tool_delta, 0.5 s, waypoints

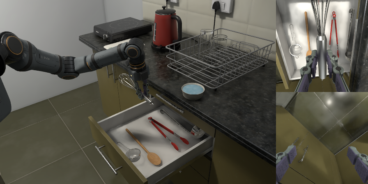R 13 585 203, 0 100 0, 19 0 98, 106. L -15 568 898, 9 99 9, 84 -12 53, 19. Camera 837, -4 53 85, 100 7 0

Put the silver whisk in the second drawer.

R500500500500500500501 L435489602497498497481
